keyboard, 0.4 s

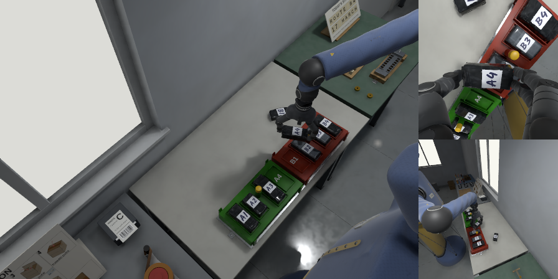R 288 1225 804, 0 100 2, 97 1 -25, 100, tips 0 -63 177, 15 59 178, -15 60 178. Base. Camera 1402, -5 84 54, 100 6 0

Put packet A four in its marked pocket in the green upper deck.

> a41 f8 s96 e18 x14
